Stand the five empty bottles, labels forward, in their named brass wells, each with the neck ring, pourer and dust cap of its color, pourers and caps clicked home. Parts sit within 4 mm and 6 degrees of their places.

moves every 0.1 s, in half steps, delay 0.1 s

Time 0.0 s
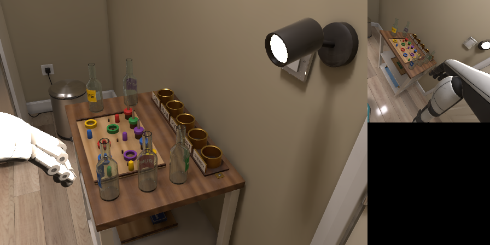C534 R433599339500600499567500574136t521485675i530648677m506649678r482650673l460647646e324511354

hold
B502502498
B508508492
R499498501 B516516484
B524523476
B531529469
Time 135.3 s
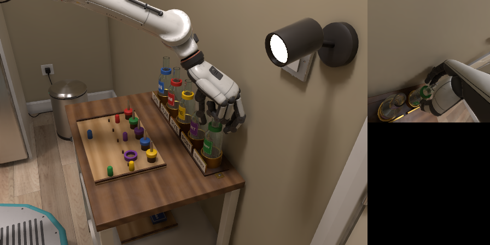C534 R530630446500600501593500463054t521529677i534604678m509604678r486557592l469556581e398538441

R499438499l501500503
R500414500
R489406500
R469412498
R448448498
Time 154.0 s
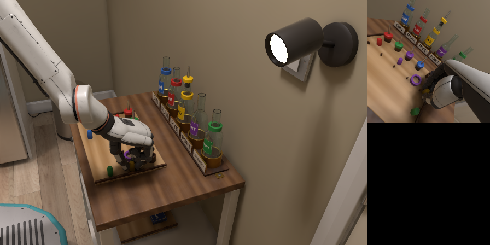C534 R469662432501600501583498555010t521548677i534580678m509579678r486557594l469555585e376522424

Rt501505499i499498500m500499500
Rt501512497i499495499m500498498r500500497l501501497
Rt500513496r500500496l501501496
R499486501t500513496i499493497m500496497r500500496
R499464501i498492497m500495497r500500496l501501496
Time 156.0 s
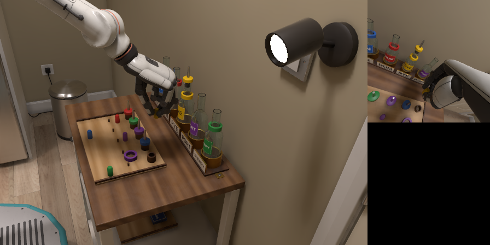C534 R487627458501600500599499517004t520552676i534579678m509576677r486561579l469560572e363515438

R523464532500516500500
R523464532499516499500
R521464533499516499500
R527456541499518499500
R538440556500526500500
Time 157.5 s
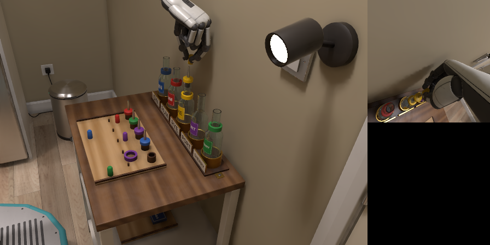C534 R510599492501600499593498464004t520552676i534579678m509576677r486561579l469560572e382528457

hold
R496502496501500499500t503516495i497488495
R493504493503500497500
R491504495503500494500
R491506495503500494500
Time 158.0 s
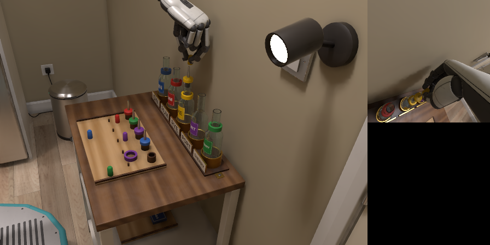C534 R509599492503600501593497463004t520552676i534579678m509576677r486561579l469560572e380526456

R494510495503500497500
R497514494501500499500
R497522497m500495498
R499528499
R499532499
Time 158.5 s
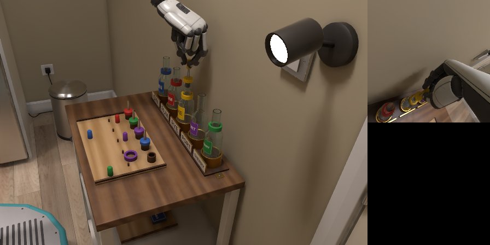C534 R509604491506600502593495463004t520552676i534579678m509576677r486561579l469560572e380526455

R499532499
R497528497
R497536497
R497536497t503517494i498491497m499494497
R497530497
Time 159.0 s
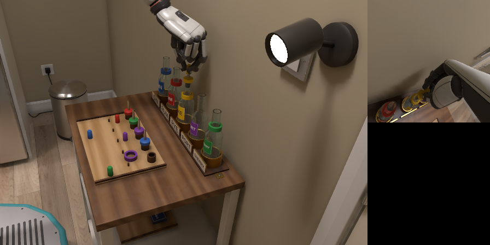C534 R509609491507600502593494464004t520552676i534578677m509576676r486561579l469560572e380526455

R497512497
R497498497
R499490499
R499482499
R499474499
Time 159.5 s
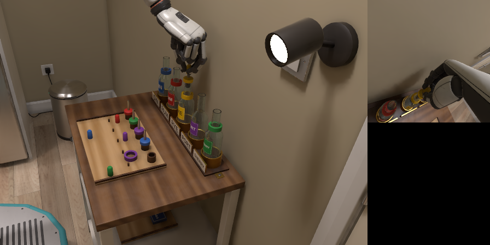C534 R509609491505600502593496463003t521553675i535579678m508576676r486561579l469560572e380526455

R497474497501500499500
R497484497
R499492499
hold
hold
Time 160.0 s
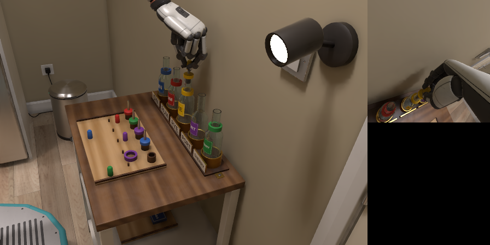C534 R509605491506600502593495463003t521553675i535579678m508576676r486561579l469560572e379526455

hold
hold
R497498497
hold
R498496496
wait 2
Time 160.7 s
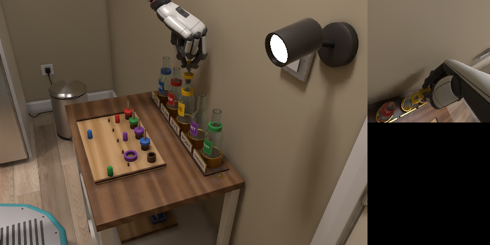C534 R509605491506600502593495463003t521553675i535579678m508576676r486561579l469560572e379525455

hold
R499500499500498500500
R499504499500496500500
R497508497500494500500
R497506497500494500500
R499504499500496500500
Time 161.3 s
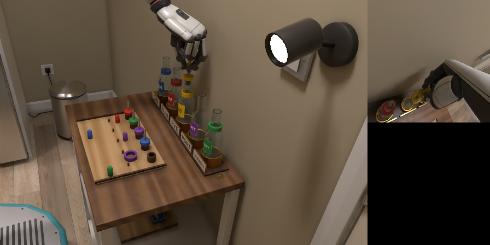C534 R509607491506600502594495467003t521553675i535579678m508576676r486561579l469560572e379525454

R499506499500496500500
R499508499500494500500
R499506499501494499500
Rt501516495m500494497
hold
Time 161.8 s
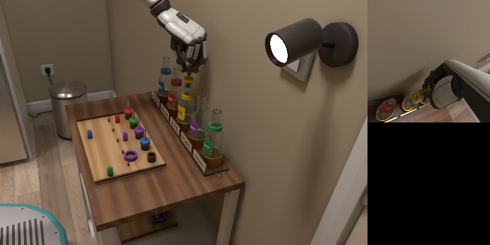C534 R509609491506600503596495471003t521553676i535579678m508576676r486561579l469560572e379525454

hold
R497500497t501508498i498495499m500497499
Rt501500500i500499500m499500500
Rt500499500i500501500m500501500
Rt500499500i500501500m500502500
Rt500499500i500502500m500503500
Rt500498499i500502499m500503500
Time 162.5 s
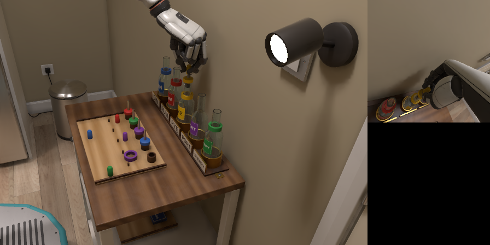C534 R509609491506600503596495471007t521551676i535581679m508577676r486561579l469560572e379525454

Rt500490500i500510499m500512501r500498505l501498505
Rt500485500i499516499m501517501l500498504
Rt500482501i499518500m501520501r500497509l501497508
Rt500486501i499513501m501515501r500499506l500499505
Rt501493500r500500505l500501504
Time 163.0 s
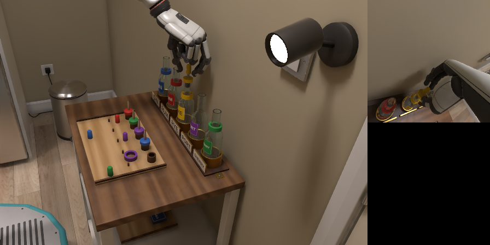C534 R509609491506600503596495471045t521533676i534600678m509598678r486558587l469557579e379525454

Rm500504500r500500503l500500502
Rr500500503l501500502
Rr500500503
R499488499r500499502l501499502
R497468500r500499502
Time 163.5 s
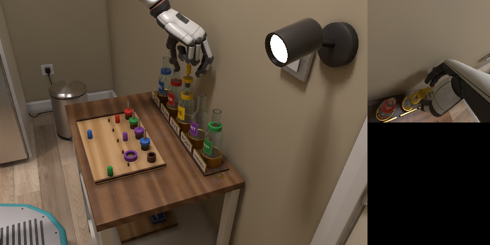C534 R509608491506600503596495471054t522529676i534604678m509605678r486558593l470557583e379525454

R493446493499502501500
R482432481499508501500l500499501
R467460465500516503500
R453512451500522503500
R445556444500524503500
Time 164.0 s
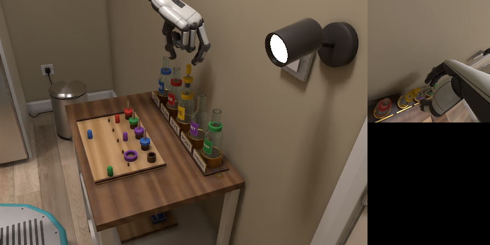C534 R502599484505600502592496461054t522529676i534604678m509605678r486557594l470555585e372521451

R445572444499524501500
R448572444497524503500
R447574443497524503500
R448572444497524503500
R447570446499524504500
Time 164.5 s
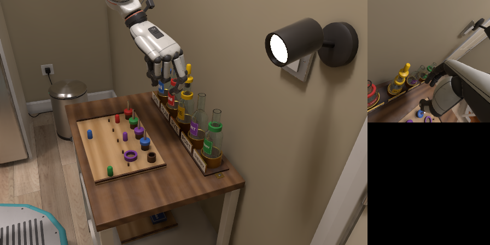C534 R488619469504600501581497441054t522529676i534604678m509605678r486557594l470555585e367518448

R448572447499524504500
R447572446497524503500
R448570447497524503500
R447570446497524503500
R450570448497522503500
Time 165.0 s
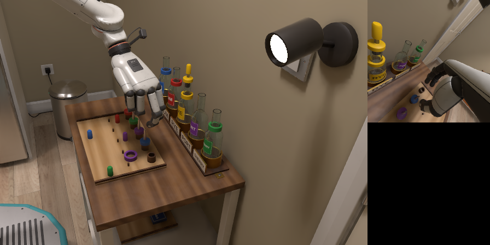C534 R474639455502600500565499424054t522529676i534604678m509605678r486557594l470555585e367518447

R453566451497522503500
R462558462497518503500
R478546480497510500500
R491530492
R497512497
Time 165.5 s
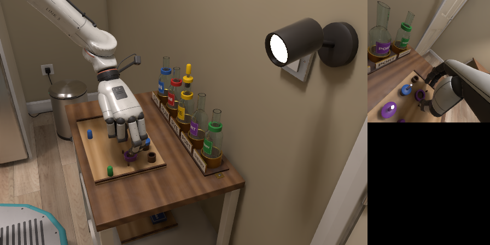C534 R466654447501600499555498417054t522529676i534604678m509605678r486557594l470555585e372520447

hold
hold
R500512500
R501526499
R501532499
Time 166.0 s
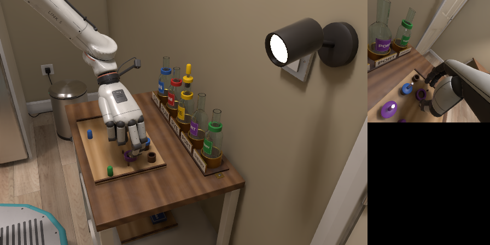C534 R467657447501600498555498417054t522529676i534604678m509605678r486557594l470555585e374521448

R501530499
R499526499
R499520499
R499512499
hold
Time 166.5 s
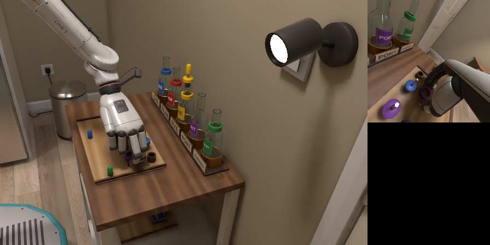C534 R467664447501600498555498417054t522529676i534604678m509605678r486557594l470555585e378524450

Rt500500501
hold
Rt500502501i500496500m500497500
Rt500505500i500493500m500495500
Rt500506500m500495500
Rt500506500i500493500m501500500
Rt499506500i500493500m500501500
